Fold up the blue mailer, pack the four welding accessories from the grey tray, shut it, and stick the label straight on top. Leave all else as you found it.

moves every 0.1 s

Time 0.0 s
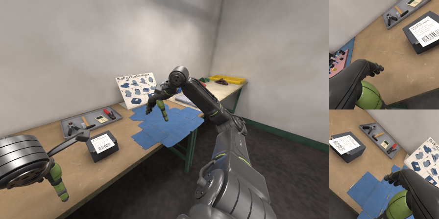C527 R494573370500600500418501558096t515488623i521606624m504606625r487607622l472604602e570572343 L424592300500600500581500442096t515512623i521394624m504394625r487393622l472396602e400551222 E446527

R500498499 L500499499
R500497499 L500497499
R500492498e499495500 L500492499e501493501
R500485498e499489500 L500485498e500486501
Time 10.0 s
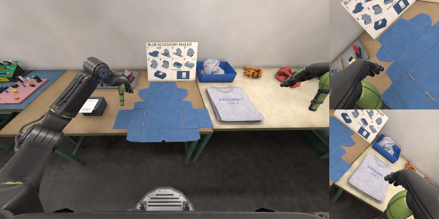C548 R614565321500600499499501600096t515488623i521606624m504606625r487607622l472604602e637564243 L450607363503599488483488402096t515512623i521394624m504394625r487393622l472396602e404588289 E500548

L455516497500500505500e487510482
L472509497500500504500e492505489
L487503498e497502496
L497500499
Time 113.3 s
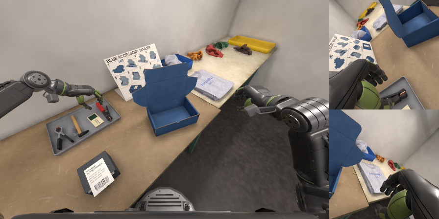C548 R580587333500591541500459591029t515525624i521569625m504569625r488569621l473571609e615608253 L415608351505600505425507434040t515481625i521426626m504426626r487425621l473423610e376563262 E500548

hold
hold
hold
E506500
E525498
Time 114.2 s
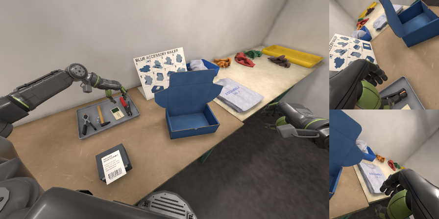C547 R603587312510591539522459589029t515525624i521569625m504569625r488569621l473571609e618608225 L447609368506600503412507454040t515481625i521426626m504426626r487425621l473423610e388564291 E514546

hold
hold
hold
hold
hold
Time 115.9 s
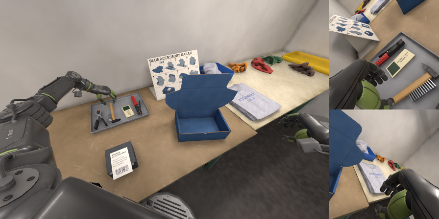C546 R608587304512591539528459587029t515525624i521569625m504569625r488569621l473571609e618609217 L413629385502600505407504463040t515481625i521426626m504426626r487425621l473423610e398571304 E518546

L495504501
L500498499
hold
hold
hold
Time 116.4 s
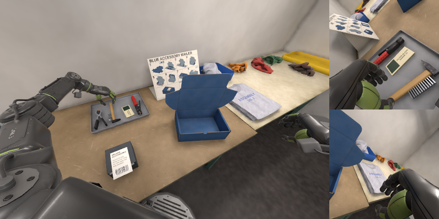C546 R608587304512591539528459587029t515525624i521569625m504569625r488569621l473571609e618609217 L413630385502600505407504464040t515481625i521426626m504426626r487425621l473423610e399572305 E518546

L500511498e502501502
L501523496500501500500
L501525496
L501522498
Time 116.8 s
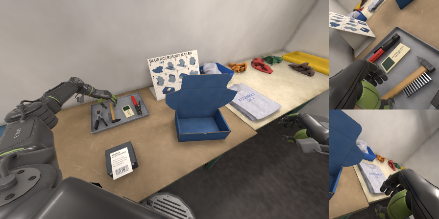C546 R608588304512591539528459587029t515525624i521569625m504569625r488569621l473571609e618609217 L413638384502600505407504464040t515481625i521426626m504426626r487425621l473423610e400574305 E518546

L500519499
L501517499
L500510498
hold
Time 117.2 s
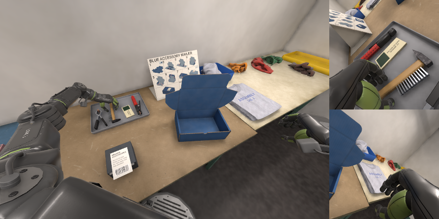C546 R608588304512591539528459587029t515525624i521569625m504569625r488569621l473571609e618609217 L413645385502600505407504464041t515481624i521426626m504426626r487425621l473423610e403578307 E518546

hold
hold
L500501499t501498500i500502500m500501500r500502500l500502500
L500500499t501493499i500505499m500503499r500508500l500507500
Lt502483497i500510498m501505499
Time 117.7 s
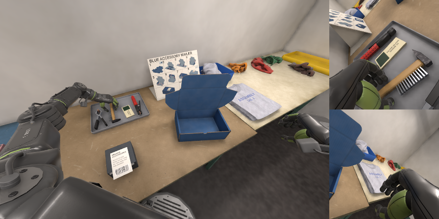C546 R608588304512591539528459587029t515525624i521569625m504569625r488569621l473571609e618609217 L413645385502600505407503464035t515478624i521429625m504428625r487430621l472428610e403578307 E518546

Lt503473493i500514497m501508498l500505500
Lt503472491i500515496m500509498r500503500l500503500
Lt502479492i500512497m500508498r500504500l500505500
Li499515495m500506498r500504500
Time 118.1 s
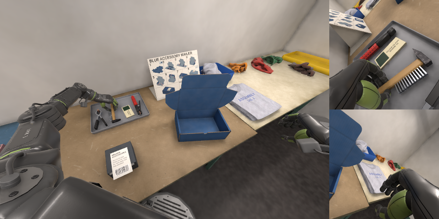C546 R608588304512591539528459587029t515525624i521569625m504569625r488569621l473571609e618609217 L413645384502600505407504464013t516463621i521435624m504434624r487434622l472433610e403578307 E518546

Li499516495m500507498r500505500l500505500
Lt502481492i499517495m500507498r501504499
Lt502480492i500517495r501504499l500503500
Lt502479491m500507498
L500498499
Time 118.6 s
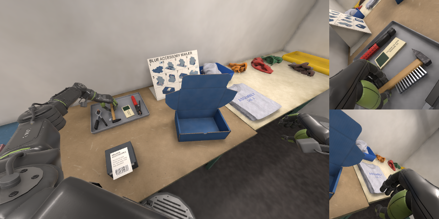C546 R608588304512591539528459587029t515525624i521569625m504569625r488569621l473571609e618609217 L413645384502600505407504464012t516464622i521436625m504436624r488437621l472438610e403578307 E518546

L500496499
L500485499
L502471499t501477490i499517494r500502499l500501500
L509462497500499500500
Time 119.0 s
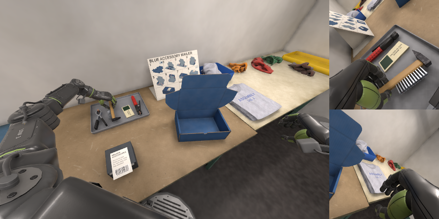C546 R608588304512591539528459587029t515525624i521569625m504569625r488569621l473571609e618609217 L413637384502600505407503464012t517464622i520436625m503437624r488438621l472438610e401575305 E518546

L517459494500497500500
L528461491500495500500
L538465488500494499500
L545474486499493499500e487484488
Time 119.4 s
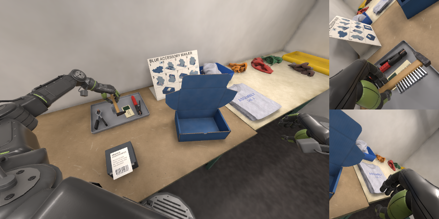C546 R609588304512591539528459587029t515525624i521569625m504569625r488569621l473571609e618609217 L426622381501600505410503457012t516464622i520436625m503437624r488438621l472439610e392568298 E518546

L549482486498492499500e493488494
L552488485497492499500
L553492484497492499500i501518494m501506498r500501500
L553493484497491499500
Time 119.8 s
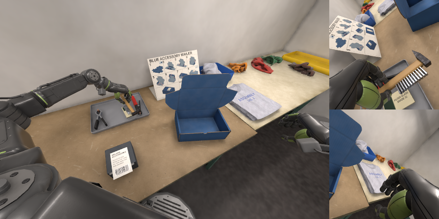C546 R609587304512591539528459587029t515525624i521569625m504569625r488569621l473571609e618609217 L448618374501600502416502446012t516464622i521436625m504437624r488437621l472439610e390565297 E518546

L552492484497491499500
L551493483497491499500
L551494481496490498500
L548494476496488496500
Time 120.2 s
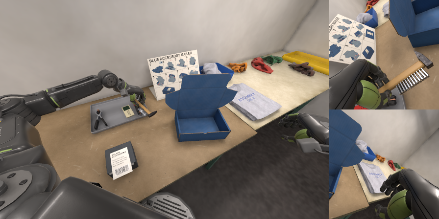C546 R608587304512591539528459587029t515525624i521569625m504569625r488569621l473571609e618609217 L470616367503600497424500435012t516464622i522437625m504437624r488437622l472439610e394565301 E518546

L545494471496486495500
L544495468496485495500
L543496467495484495500e513502513
L543496467495484495500
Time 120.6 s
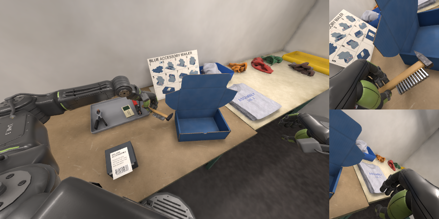C546 R608587304512591539528459587029t515525624i521569625m504569625r488569621l473571609e618608217 L489614353511599493441501419012t516464622i522437625m504437624r488437622l472439610e398567306 E518546

L544495469496484496500
L546497475497484498500
L548498482498484501500
L551500489498484505500
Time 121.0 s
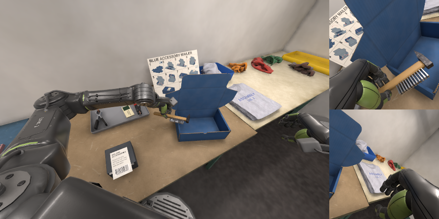C546 R608587304512591539528459587029t515525624i521569625m504569625r488569621l473571609e618608217 L510613344514599492462498408012t516464622i522437625m504437624r488437622l472439610e413571316 E518546

L554501495499484508500
L555501498500484509500e581499525
L554501499500484509500e581494516
L552503498499485509500
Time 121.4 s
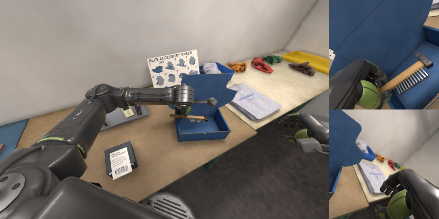C546 R608587304512591539528459587029t515525624i521569625m504569625r488569621l473571609e617608217 L533615343502600493486493401012t516464622i522437625m504437624r488437622l472439610e447572327 E518546

L548507498498487508500
L539518498496491506500
L529529498494495503500
L517538497494498501500
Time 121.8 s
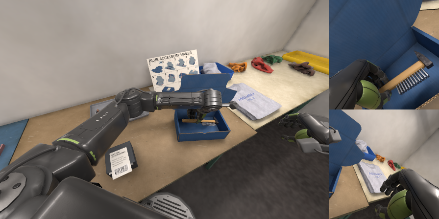C546 R608587304512591539528459587029t515525624i521569625m504569625r488569621l473571609e617608217 L548624343495599485499485401012t516464622i522437625m504437624r488437622l472439610e471574325 E518546

L508540495496500499500
L502538495e504517494
L500532495
L499525497500500500500
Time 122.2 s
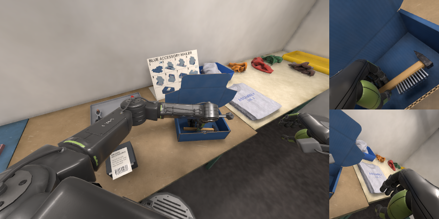C546 R608587304512591539528459587029t515525624i521569625m504569625r488569621l473571609e617608217 L550640341495598483498483402012t516464622i522437625m504437624r488437622l472439610e474582322 E518546

L498519498
L498510499
hold
hold
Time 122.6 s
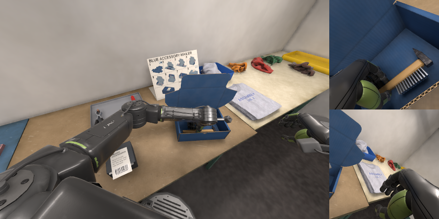C546 R608587304512591539528459587029t515525624i521569625m504569625r488569621l473571609e617608218 L550644341495598483498483401012t516464623i522437625m504437624r488437621l472439610e475584321 E518546

Lt501488496i499509497m500503499r500501500
Lt499500500i500501500m500501500r500500501
Lt500502500i500498500m500498500r500498500l500498500
Lt500503499i500495500m500495500r500495500l500495500
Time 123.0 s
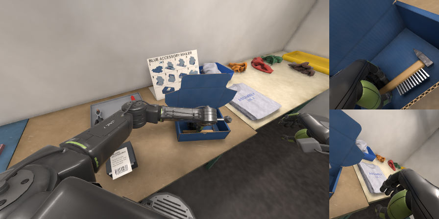C546 R608587304512591539528459587029t515525624i521569625m504569625r488569621l473571609e617608218 L550644341495598483498483402017t516468623i522437625m504436624r488436622l472438610e475585321 E518546

Lt500506500i500492500m500492500r500493499l500489500
L499500500t499508501i500491501m500495501l501491500
L499500500i499491501r500497500l500493500
Li499491501
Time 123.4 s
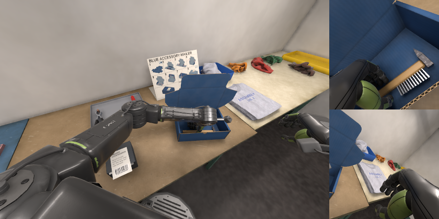C546 R608587304512591539528459587029t515525624i521569625m504569625r488569621l473571609e617608218 L550644341495598483498483402030t515476624i521432624m504430625r488430621l473428610e475585321 E518546

Li499491501l500499500
Li500492501
Li500492502
hold
Li500492502
L498493500500499500500
L498479501501499500500i501491501
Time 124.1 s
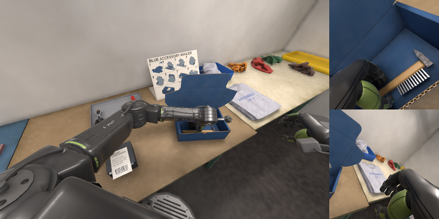C546 R608587304512591539528459587029t515525624i521569625m504569625r488569621l473571609e617608218 L550643341495598483499483402034t515477624i520426626m504430625r488429622l473427610e475584321 E518546

L497464501503499499500t500503500i501497500m500497500r500497500l500498500
L494455502507499498500i500503499e494479509
L489454502509499497500t500505500i500501499m500494500r500495500l500495500e487478510
L482458503510501495500i500501499m500496500r500496500e478482510
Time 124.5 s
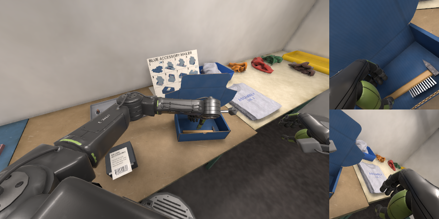C546 R608587304512591539528459587029t515525624i521569625m504569625r488569621l473571609e617608217 L548626342498600492500492400039t515479624i521425625m504427625r488426622l473425610e471576324 E518546

L472468504507504493500t500506500i500497500m500495500r500495500l500494500
L462480503502509491500i500497500r500496500
L455489502499512490500t500506500i500495500m500495500r500495500l500495500
L452493501498514490500r500496500
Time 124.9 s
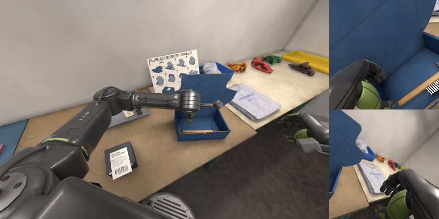C546 R608587304512591539528459587029t515525624i521569625m504569625r488569621l473571609e617609217 L533616344511599497488499401049t515485624i521421625m504421625r488421622l472418610e448574327 E518546

L451494500497515489500t500505500i500495500m500495500r500495500l500495499e424498486
L451495500497515489500m500496500r500496500e424495478
L451495502497514489500t500505500i500495500m500495500r500495500l501497500e428493471
L452495504497514490500i500496500m500496500r500496500
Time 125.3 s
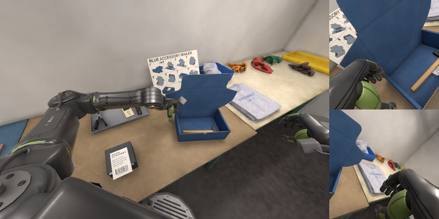C546 R608587304512591539528459587029t515525624i521569625m504569625r488569621l473571609e617609217 L514614344525596490466499406060t515490624i521416625m504416625r488415622l473413609e416573318 E518546

L453496510499515494500t500503500
L454498517501515498500l500498500
L456501524503515502500
L458502529505515505500
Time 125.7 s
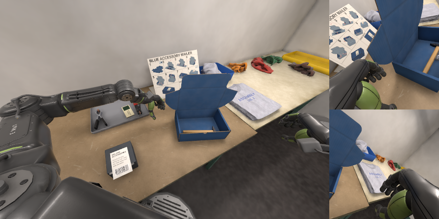C546 R608587304512591539528459587029t515525624i521569625m504569625r488569621l473571609e618608218 L494614351525595485446501416065t515493624i521413625m504413625r488413622l473411609e399568306 E518546

L458502530506515507500
L457502530506515508500
L459503531507515508500
L462504533507515507500
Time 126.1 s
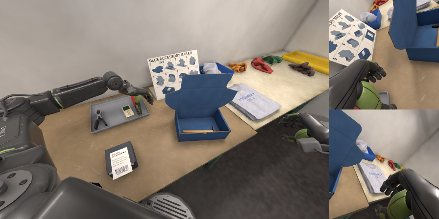C546 R608587304512591539528459587029t515525624i521569625m504569625r488569621l473571609e618608217 L475615364512599489429501430065t515493624i521413625m504413625r488413622l473410609e396566303 E518546

L466506536507515506500e507500507
L471506540508515504500
L476508541508514503500
L479513539506513502500
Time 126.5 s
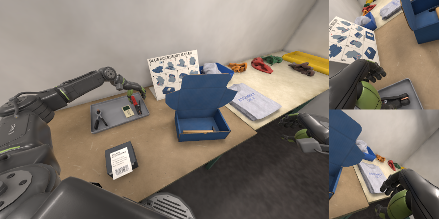C546 R608587304512591539528459587029t515525624i521569625m504569625r488569621l473571609e618609217 L462619382505600497415503447065t515493624i521413625m504413625r488413622l473410609e401568308 E518546

L481519535505512502500
L484525530503511501500
L489522520502508501500
L495511508
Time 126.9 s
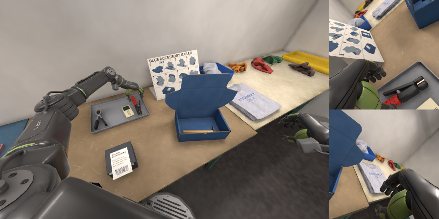C546 R608587304512591539528459587029t515525624i521569625m504569625r488569621l473571609e618609217 L456628395504600500408504462065t515493624i521413625m504413625r488412622l473410609e414574316 E518546

hold
hold
hold
L500511495500501500500t500496500i500502500m500501500r500503500l500503500
